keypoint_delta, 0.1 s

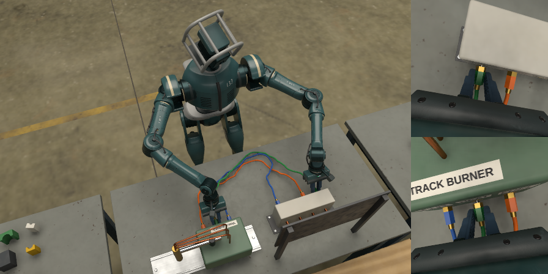R -24 1444 527, 13 91 -40, -95 0 -30, 19. L 450 1444 673, 11 92 -38, -96 -1 -29, 19. Base. Camera 2363, -4 82 57, 100 5 0

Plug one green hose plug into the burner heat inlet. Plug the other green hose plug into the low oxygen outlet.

R503501489484498491520498502 L503501489519498500482498489
